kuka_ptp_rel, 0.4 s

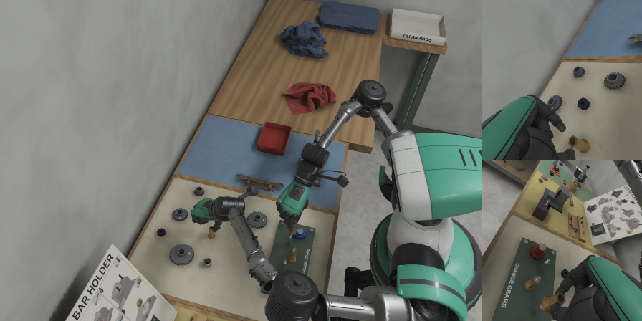R joints 123 59 -104 133 102 -50 3, 361 -50 119, 0 -1 -100, 34 94 -1, 4, tips 15 34 124, 16 59 126, 7 45 63, -10 43 55, -22 42 51. L joints 112 23 -109 83 86 -45 32, 608 -17 66, 0 0 -100, -83 56 0, 16, tips 15 -25 124, 16 -69 126, 7 -44 74, -10 -40 66, -21 -39 60. Torso joints 225. Base. Camera 344 766 1142, 16 -70 -70, -96 -26 4

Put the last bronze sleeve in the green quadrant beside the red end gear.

R: PTP_REL {A1 -2.04, A2 1.71, A3 -1.03, A4 0.90, A5 -2.41, A6 2.73, A7 -0.83}
R: GRIP(0.0)
L: PTP_REL {A1 -1.04, A2 -0.37, A3 -0.78, A4 0.44, A5 -2.27, A6 0.96, A7 2.45}
L: GRIP(16.2)
